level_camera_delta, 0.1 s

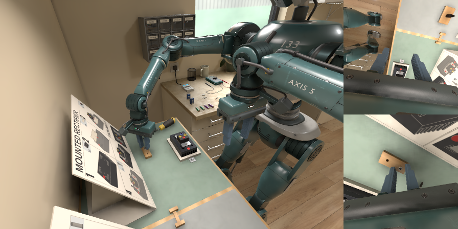R -141 495 541, 1 100 0, -93 1 38, 20. L 160 305 354, -1 100 -1, -92 -1 -40, 51. Base. Camera 528, -3 54 84, 100 5 0

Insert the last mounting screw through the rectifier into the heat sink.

R500504500500500500500 L500500500 B500500500
